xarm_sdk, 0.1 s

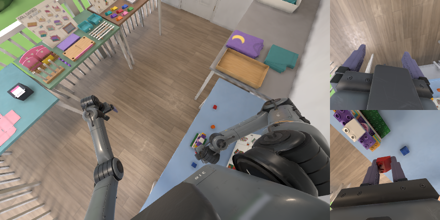R 56 -200 934, 0 0 -100, -100 7 0, 31. L 607 188 980, 0 0 -100, 0 -100 0, 94. Base. Camera 205 -28 1731, 27 -17 -95, -53 -85 0
right.set_servo_cartesian([56.1, -200.4, 933.8, -180.0, 0.1, -94.1])
right.set_gripper_position(282)
left.set_servo_cartesian([606.7, 188.2, 979.6, 180.0, 0.0, 0.0])
left.set_gripper_position(850)
base.move(0.0, 0.0, 0.0)

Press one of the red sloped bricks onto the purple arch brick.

right.set_servo_cartesian([73.0, -226.5, 943.0, -180.1, -0.1, -80.3])
right.set_gripper_position(0)
left.set_servo_cartesian([606.8, 188.2, 979.5, 180.0, 0.0, 0.0])
base.move(-0.1, 0.0, 0.0)
